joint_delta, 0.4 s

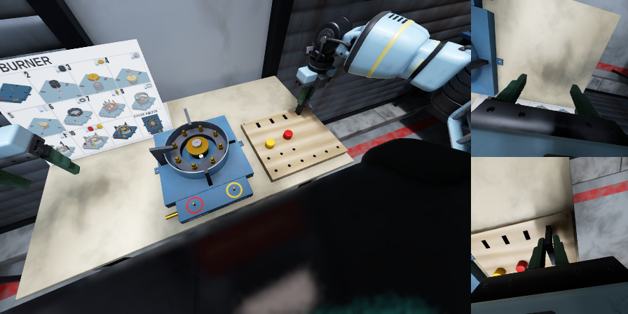R joints 114 62 -88 83 -92 88 21, 549 -450 64, 0 0 -100, -1 -100 0, 16. L joints 125 59 -89 110 95 -95 50, 479 303 137, 0 0 -100, 1 100 0, 87. Torso joints 390. Base. Head -22 58. Camera 184 -26 453, 49 -20 -85, -37 -93 0

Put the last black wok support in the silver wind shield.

R507501504502502510501484 L500501500501500500500500 B500500500 E500500
